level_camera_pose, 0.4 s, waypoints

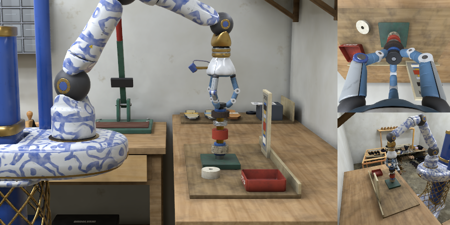R 166 242 1648, 0 100 0, 50 0 87, 31, tips 0 -23 146, 21 12 145, -21 11 146. Base. Camera 457, 0 16 99, 100 0 0
R541561662500600500550500587031t500500500i500500500m500500500 B500500500

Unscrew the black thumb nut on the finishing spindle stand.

R542560662500600500462500592017t500514494i483490491m520492491
